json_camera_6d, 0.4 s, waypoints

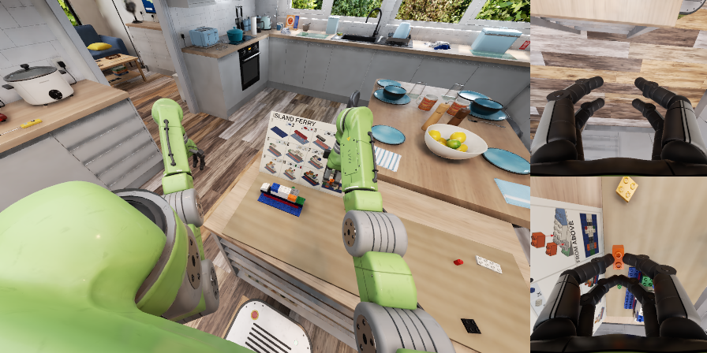R 253 11 693, 0 66 75, -35 70 -62, 9, tips 18 -12 145, 18 13 145, -18 4 146, -18 -5 146. L -295 -22 722, 0 66 75, -42 68 -60, 43, tips 18 30 146, 18 -29 146, -18 -30 146, -18 30 147. Base. Camera 672, 0 -66 -75
{"right": {"position": [0.253, 0.011, 0.693], "rotation": [0.938, 0.261, -0.227, -0.346, 0.703, -0.621], "gripper": 0.009, "thumb": [0.018, -0.012, 0.145], "index": [0.018, 0.013, 0.145], "middle": [-0.018, 0.004, 0.146], "ring": [-0.018, -0.005, 0.146]}, "left": {"position": [-0.295, -0.022, 0.722], "rotation": [0.905, 0.316, -0.283, -0.425, 0.678, -0.600], "gripper": 0.043, "thumb": [0.018, 0.030, 0.146], "index": [0.018, -0.029, 0.146], "middle": [-0.018, -0.030, 0.146], "ring": [-0.018, 0.030, 0.147]}, "base": [0.000, 0.000, 0.000]}

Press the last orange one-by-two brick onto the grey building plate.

{"right": {"position": [0.236, 0.013, 0.692], "rotation": [0.619, 0.589, -0.519, -0.785, 0.464, -0.410], "gripper": 0.000, "thumb": [0.018, 0.012, 0.131], "index": [0.018, -0.022, 0.124], "middle": [-0.018, -0.033, 0.119], "ring": [-0.018, 0.031, 0.119]}, "left": {"position": [-0.295, -0.022, 0.721], "rotation": [0.905, 0.317, -0.283, -0.425, 0.678, -0.600], "gripper": 0.044, "thumb": [0.018, 0.030, 0.146], "index": [0.018, -0.030, 0.146], "middle": [-0.018, -0.029, 0.146], "ring": [-0.018, 0.030, 0.146]}, "base": [0.000, 0.000, 0.000]}
